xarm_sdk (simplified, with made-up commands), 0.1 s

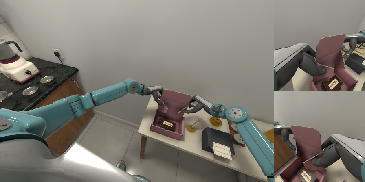R 533 -49 971, -23 69 -68, 95 32 2, 16, tips 14 21 124, 15 60 126, 6 44 73. L 525 58 970, -13 -72 -68, -98 20 -2, 15, tips 14 -21 125, 16 -59 126, 6 -44 74. Base. Camera 109 35 1469, 62 30 -73, 43 -90 0
right.set_servo_cartesian([532.9, -49.1, 970.9, 178.6, -46.8, 109.9])
right.set_gripper_position(138)
right.move_thumb(13.6, 21.4, 124.2)
right.move_index(15.4, 60.4, 125.9)
right.move_middle(6.4, 43.5, 73.4)
left.set_servo_cartesian([524.8, 58.4, 970.2, -178.7, -47.1, -102.3])
left.set_gripper_position(134)
left.move_thumb(14.1, -21.4, 124.5)
left.move_index(15.6, -59.4, 125.8)
left.move_middle(6.3, -43.7, 74.0)
base.move(0.0, 0.0, 0.0)

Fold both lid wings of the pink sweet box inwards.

right.set_servo_cartesian([531.8, -46.7, 970.8, 178.9, -46.8, 109.7])
right.set_gripper_position(87)
right.move_thumb(15.6, 26.4, 124.2)
right.move_index(16.4, 56.4, 124.9)
right.move_middle(6.3, 43.8, 73.5)
left.set_servo_cartesian([524.5, 56.9, 969.2, -179.7, -46.9, -101.0])
left.set_gripper_position(101)
left.move_thumb(16.2, -23.7, 124.4)
left.move_index(15.6, -54.4, 125.8)
left.move_middle(6.3, -43.8, 73.7)
base.move(0.2, 0.1, 0.0)
